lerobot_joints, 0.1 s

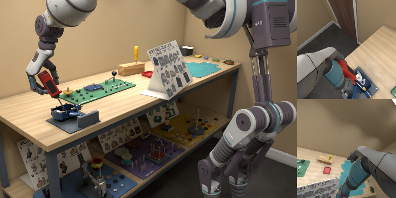R joints 119 21 -63 112 70 -114 81, 597 68 567, 0 0 -100, 100 0 0, 119, tips 21 -14 152, 30 130 154, 6 130 155. L joints 59 121 -80 97 102 -46 82, 263 866 189, 19 -41 -89, 16 -88 44, 36, tips 21 -29 153, 29 -84 154, 5 -86 154. Torso joints 501. Base. Camera -923 989 584, 83 -42 -37, -44 -90 3
{"right_j1.pos": 119.2, "right_j2.pos": 20.9, "right_j3.pos": -63.0, "right_j4.pos": 112.1, "right_j5.pos": 70.1, "right_j6.pos": -113.5, "right_j7.pos": 80.8, "right_grip.pos": 100, "right_thumb_x.pos": 21.3, "right_thumb_y.pos": -13.6, "right_thumb_z.pos": 151.9, "right_index_x.pos": 29.9, "right_index_y.pos": 129.6, "right_index_z.pos": 153.6, "right_middle_x.pos": 5.8, "right_middle_y.pos": 130.3, "right_middle_z.pos": 154.5, "left_j1.pos": 59.4, "left_j2.pos": 121.4, "left_j3.pos": -79.8, "left_j4.pos": 97.2, "left_j5.pos": 101.7, "left_j6.pos": -46.4, "left_j7.pos": 82.1, "left_grip.pos": 30, "left_thumb_x.pos": 20.8, "left_thumb_y.pos": -29.0, "left_thumb_z.pos": 153.1, "left_index_x.pos": 29.4, "left_index_y.pos": -84.5, "left_index_z.pos": 154.3, "left_middle_x.pos": 5.3, "left_middle_y.pos": -85.7, "left_middle_z.pos": 153.9, "t1.pos": 500.9, "forward.pos": 0.0, "left.pos": 0.0, "turn_left.pos": 0.0}

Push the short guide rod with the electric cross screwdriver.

{"right_j1.pos": 119.2, "right_j2.pos": 21.0, "right_j3.pos": -62.9, "right_j4.pos": 112.2, "right_j5.pos": 70.1, "right_j6.pos": -113.5, "right_j7.pos": 80.8, "right_grip.pos": 100, "right_thumb_x.pos": 21.2, "right_thumb_y.pos": -13.5, "right_thumb_z.pos": 151.9, "right_index_x.pos": 30.0, "right_index_y.pos": 129.5, "right_index_z.pos": 153.6, "right_middle_x.pos": 5.7, "right_middle_y.pos": 130.2, "right_middle_z.pos": 154.5, "left_j1.pos": 59.3, "left_j2.pos": 121.1, "left_j3.pos": -79.3, "left_j4.pos": 96.9, "left_j5.pos": 101.6, "left_j6.pos": -46.7, "left_j7.pos": 82.3, "left_grip.pos": 18, "left_thumb_x.pos": 23.5, "left_thumb_y.pos": -62.9, "left_thumb_z.pos": 142.1, "left_index_x.pos": 29.1, "left_index_y.pos": -62.0, "left_index_z.pos": 147.3, "left_middle_x.pos": 5.6, "left_middle_y.pos": -73.6, "left_middle_z.pos": 149.7, "t1.pos": 501.0, "forward.pos": 0.0, "left.pos": 0.0, "turn_left.pos": 0.0}
